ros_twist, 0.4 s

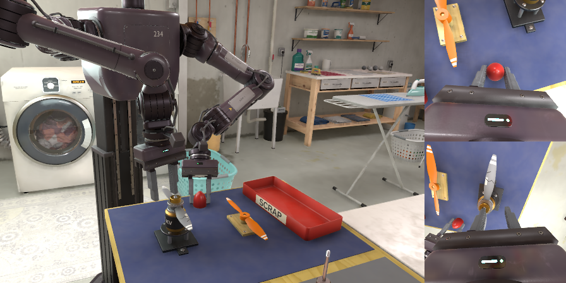R 469 -183 1001, 8 4 -100, -5 -100 -4, 42. L 381 7 879, 45 -37 -81, -64 -77 0, 38. Camera 1066 -602 1366, -69 66 -31, 68 73 3

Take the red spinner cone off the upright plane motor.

right_twist: {linear: {x: 0.014, y: 0.064, z: 0.008}, angular: {x: -0.09, y: 0.18, z: 0.16}}
right_gripper: {position: 0.042}
left_twist: {linear: {x: 0.000, y: 0.001, z: 0.000}, angular: {x: 0.00, y: 0.00, z: 0.00}}
left_gripper: {position: 0.000}
